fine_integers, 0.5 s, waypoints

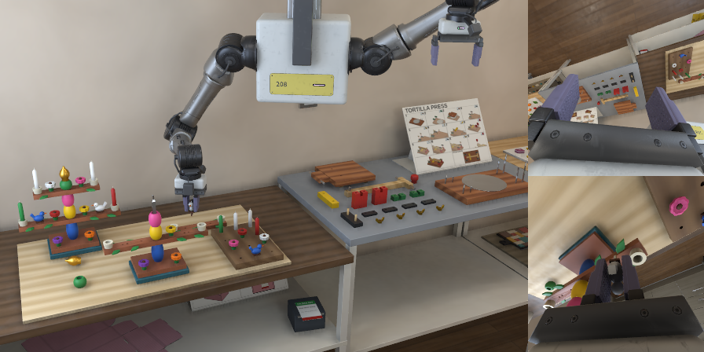R 291 -339 200, 3 0 -100, -4 100 0, 19. L 405 414 719, 0 0 -100, 0 -100 0, 94. Base. Camera 1999 90 1037, -92 -10 -39, -11 99 0
29067,-33896,20019,-666,31062,-4,1892,40528,41422,71852,-31411,-14,-9,9400,0,0,0

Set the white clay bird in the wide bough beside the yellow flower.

31402,-34785,19695,9402,29598,-172,1357,40510,41441,71857,-31413,-14,-6,9400,3,-3,1
